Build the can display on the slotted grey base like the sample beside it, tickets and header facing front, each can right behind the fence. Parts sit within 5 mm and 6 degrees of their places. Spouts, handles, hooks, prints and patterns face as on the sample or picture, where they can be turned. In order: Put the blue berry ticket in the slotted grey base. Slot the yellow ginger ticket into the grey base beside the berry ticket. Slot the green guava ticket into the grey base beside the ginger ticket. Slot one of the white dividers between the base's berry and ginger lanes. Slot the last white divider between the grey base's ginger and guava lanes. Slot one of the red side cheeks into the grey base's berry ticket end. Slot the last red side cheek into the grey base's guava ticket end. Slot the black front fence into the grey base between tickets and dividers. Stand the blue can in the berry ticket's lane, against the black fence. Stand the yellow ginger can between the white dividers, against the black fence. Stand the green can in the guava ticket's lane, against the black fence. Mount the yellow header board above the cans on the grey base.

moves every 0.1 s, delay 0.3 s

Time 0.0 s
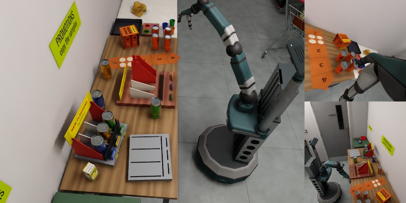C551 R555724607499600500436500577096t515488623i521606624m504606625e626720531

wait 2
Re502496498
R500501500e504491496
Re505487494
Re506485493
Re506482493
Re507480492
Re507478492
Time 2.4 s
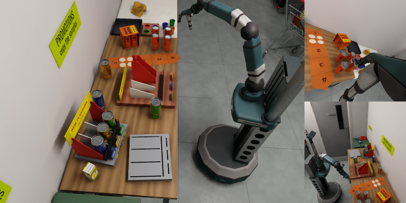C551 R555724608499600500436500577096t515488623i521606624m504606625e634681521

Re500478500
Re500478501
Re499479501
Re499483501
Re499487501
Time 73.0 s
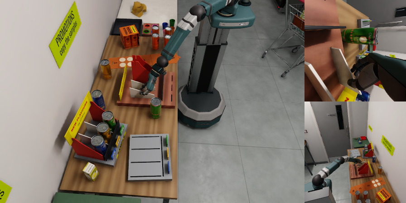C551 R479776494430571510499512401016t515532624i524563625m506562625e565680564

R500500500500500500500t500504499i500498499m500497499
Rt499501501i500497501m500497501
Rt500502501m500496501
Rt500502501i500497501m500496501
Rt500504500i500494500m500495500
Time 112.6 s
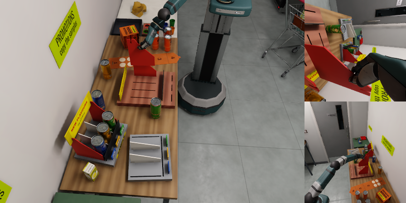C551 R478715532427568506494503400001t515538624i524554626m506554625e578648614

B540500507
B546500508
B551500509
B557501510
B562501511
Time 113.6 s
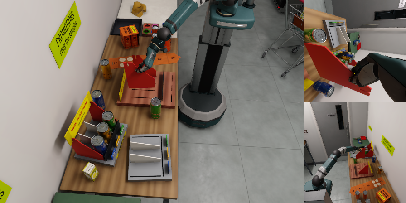C551 R477715477427568502500503400001t515538624i524554626m506554625e573648567

B577501511
B576501512
B575501512
B573501511
B571501511
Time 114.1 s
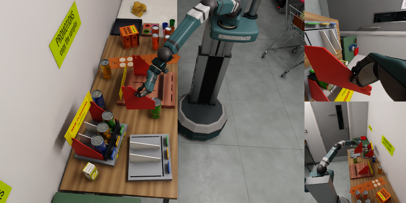C551 R478715432427568499504503400001t515538624i524554626m506554625e570648527

B566501510
B563501510
B558501509
B553500507
B547500506
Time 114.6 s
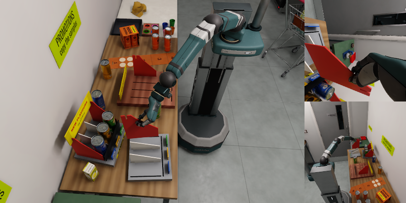C551 R482715390427568496508503400001t515538624i524554626m506554625e569648488

B541500506
B534500507
B527500505
B519500504
B512500502
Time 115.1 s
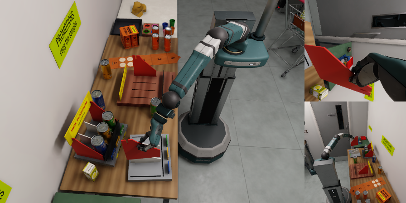C551 R484715361427568494511503401001t515538624i524554626m506554625e570648460

hold
hold
hold
hold
hold
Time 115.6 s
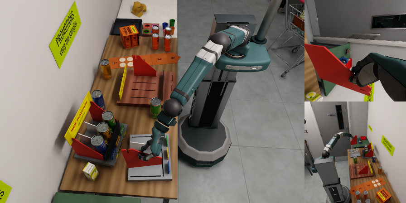C551 R485715353427568494511503401001t515538624i524554626m506554625e570648450

R498508502499501499500
R497517505499502499500
R495531507498503498500
R494541507497504498500
R494547507497504497500
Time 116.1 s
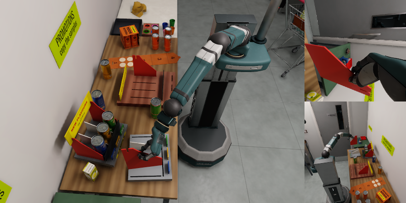C551 R485717354427568494510502401001t515538624i524554626m506554625e570648451

R494546507498504497500
R495537505498503498500
R497527503498502499500
R500518500
R501511499
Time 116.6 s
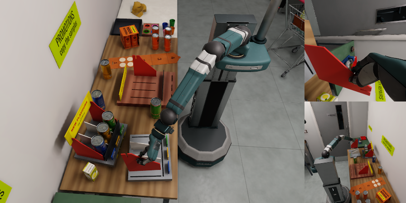C551 R482740357430572496504498400001t515538624i524554626m506554625e565661449

hold
hold
R500499500
hold
hold
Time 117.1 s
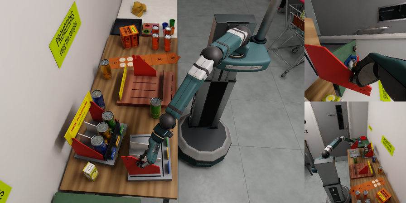C551 R482746357431572496503497400001t515538624i524554626m506554625e565665448

hold
hold
R502502499
R504505498
R504507498500499500500
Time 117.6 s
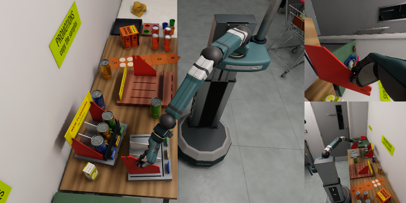C551 R482746357431572496503497400001t515538624i524554626m506554625e565665448

R503506498
R502506498
R501506498
R501506498
R500505498
